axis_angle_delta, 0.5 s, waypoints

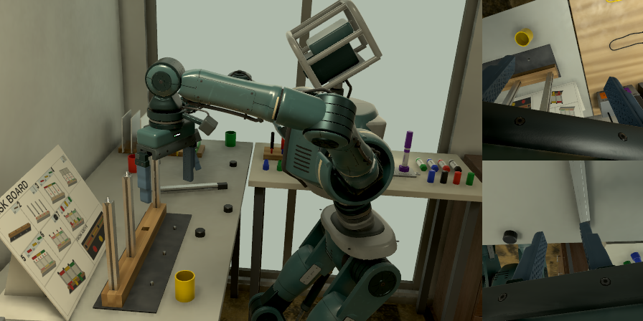R 368 -332 119, -34 -3 -94, 2 -100 2, 42. L 497 355 360, 0 0 -100, 70 71 0, 110. Base. Camera 538 1232 763, -19 -91 -37, -98 19 3

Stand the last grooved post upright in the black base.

right position: -2.1 -4.0 -3.5; rotation: 0.17 0.97 0.17 5.6
left position: 0.0 0.0 0.0
base: 0.0 0.0 0.0
